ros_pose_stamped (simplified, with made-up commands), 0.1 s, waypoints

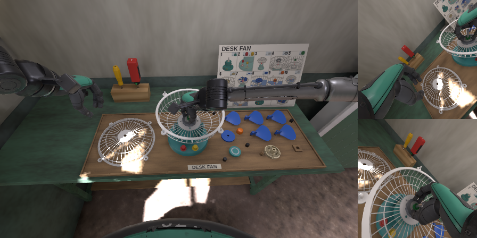R 467 -35 988, 3 1 -100, 93 36 3, 25, tips 15 27 124, 24 66 125, 6 67 125, -10 39 63, -22 39 58. L 410 254 1090, 0 0 -100, -98 22 0, 23, tips 15 -28 124, 24 -66 125, 7 -65 126, -10 -40 66, -21 -39 60. Base. Head 0 49. Camera 88 0 1426, 64 0 -77, 0 -100 0
right_pose: {position: {x: 0.4666, y: -0.0349, z: 0.9876}, orientation: {x: 0.564, y: 0.825, z: 0.014, w: 0.010}}
right_gripper: {position: 0.0246}
right_thumb: {thumb_x: 0.0146, thumb_y: 0.0270, thumb_z: 0.1237}
right_index: {index_x: 0.0236, index_y: 0.0658, index_z: 0.1251}
right_middle: {middle_x: 0.0058, middle_y: 0.0673, middle_z: 0.1251}
right_ring: {ring_x: -0.0102, ring_y: 0.0395, ring_z: 0.0628}
right_little: {little_x: -0.0216, little_y: 0.0391, little_z: 0.0576}
left_pose: {position: {x: 0.4100, y: 0.2536, z: 1.0901}, orientation: {x: -0.624, y: 0.781, z: 0.000, w: 0.001}}
left_gripper: {position: 0.0228}
left_thumb: {thumb_x: 0.0149, thumb_y: -0.0279, thumb_z: 0.1241}
left_index: {index_x: 0.0237, index_y: -0.0660, index_z: 0.1254}
left_middle: {middle_x: 0.0065, middle_y: -0.0654, middle_z: 0.1255}
left_ring: {ring_x: -0.0100, ring_y: -0.0403, ring_z: 0.0659}
left_little: {little_x: -0.0215, little_y: -0.0387, little_z: 0.0598}
base: {forward: 0.0000, left: 0.0000, turn_left: 0.000}
head: {pan: 0.000, tilt: 0.850}

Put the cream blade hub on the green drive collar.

right_pose: {position: {x: 0.4668, y: -0.0349, z: 0.9948}, orientation: {x: 0.564, y: 0.825, z: 0.014, w: 0.010}}
right_gripper: {position: 0.0251}
right_thumb: {thumb_x: 0.0146, thumb_y: 0.0268, thumb_z: 0.1237}
right_index: {index_x: 0.0236, index_y: 0.0663, index_z: 0.1251}
right_middle: {middle_x: 0.0068, middle_y: 0.0662, middle_z: 0.1251}
right_ring: {ring_x: -0.0102, ring_y: 0.0395, ring_z: 0.0649}
right_little: {little_x: -0.0210, little_y: 0.0390, little_z: 0.0592}
left_pose: {position: {x: 0.4097, y: 0.2534, z: 1.0900}, orientation: {x: -0.629, y: 0.777, z: 0.002, w: -0.001}}
left_gripper: {position: 0.0218}
left_thumb: {thumb_x: 0.0150, thumb_y: -0.0283, thumb_z: 0.1240}
left_middle: {middle_x: 0.0065, middle_y: -0.0650, middle_z: 0.1255}
left_ring: {ring_x: -0.0100, ring_y: -0.0409, ring_z: 0.0657}
left_little: {little_x: -0.0212, little_y: -0.0386, little_z: 0.0591}
base: {forward: 0.0001, left: -0.0001, turn_left: 0.000}
head: {pan: 0.003, tilt: 0.838}
